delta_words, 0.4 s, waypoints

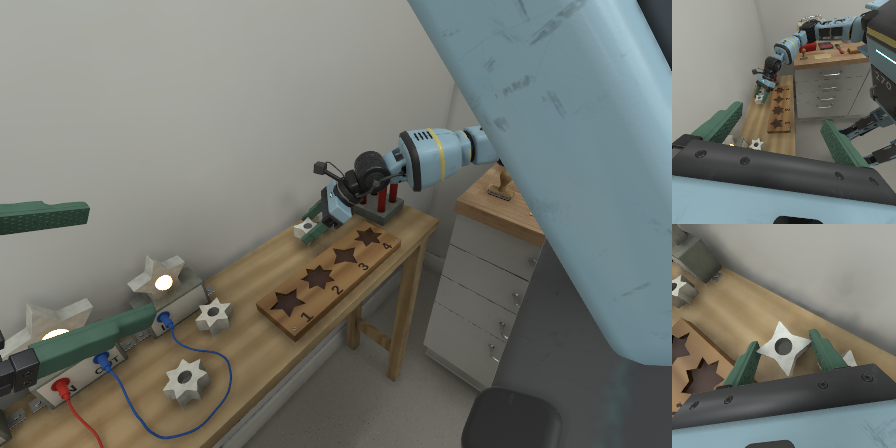R -75 518 636, -71 70 -5, -7 0 100, 68. L -194 196 197, 55 40 74, 66 34 -67, 110. Base. Camera 566, -1 62 78, 100 1 0

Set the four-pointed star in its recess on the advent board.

R right 22 up 29 near 18 cw 16 close 10 L right 0
